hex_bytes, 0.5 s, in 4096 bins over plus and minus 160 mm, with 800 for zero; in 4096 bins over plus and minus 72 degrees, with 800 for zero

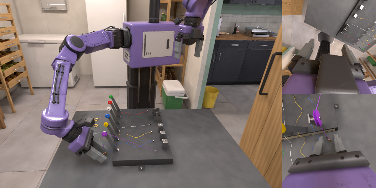R -130 496 490, 68 73 5, 7 0 -100, 34. L 209 195 782, 0 100 0, -93 0 -36, 94. Base. Camera 1376, 1 45 89, 100 -2 0

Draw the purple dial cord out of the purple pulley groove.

800801802800800800FF4800800800800800800000800800800
